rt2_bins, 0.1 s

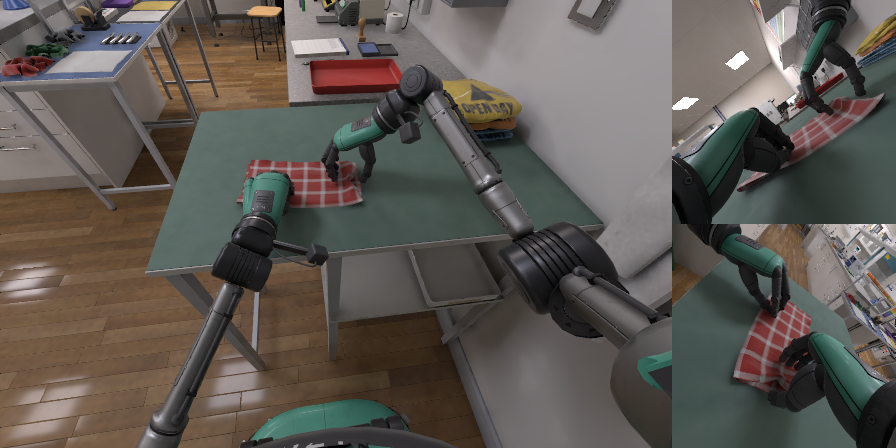R 571 -106 921, 1 4 -100, 24 97 4, 47, tips 15 13 124, 21 75 125, 4 75 125, -13 76 121, -28 78 109. L 534 27 918, 69 -15 -71, -69 14 -71, 0, tips 14 -43 123, 22 -51 126, 3 -51 125, -13 -48 122, -28 -51 110. Base. Head -8 45. Camera 124 -11 1313, 62 -10 -78, -14 -99 1

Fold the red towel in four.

0 126 125 137 132 127 119 143 128 128 128 128 128 128 128 128 128 128 128 128 128 128 128 128 128 128 128 128 128 255 129 124 125 127 130 127 128 129 128 128 128 128 128 128 128 128 128 128 128 128
